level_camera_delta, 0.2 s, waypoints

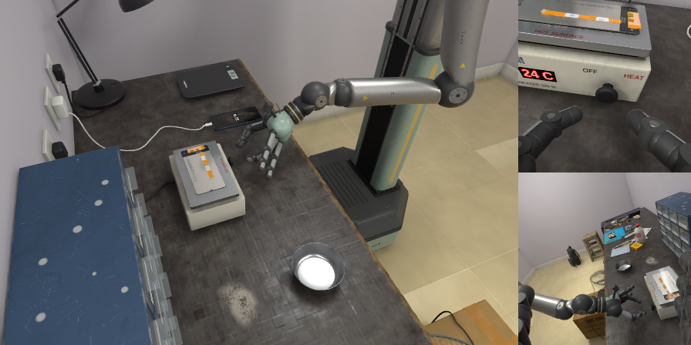R -145 279 1023, 39 13 -91, -89 29 -34, 126, tips 0 -75 145, 23 74 147, 0 74 147, -23 74 147. L -34 676 727, -79 49 -37, -43 -1 90, 40, tips 0 30 145, 23 -100 131, 0 -28 146, -23 -100 132. Camera 734, 0 72 69, 100 0 0

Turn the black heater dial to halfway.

R500500500 L486509495501500500501t500500500i500497497m500500500r500497497
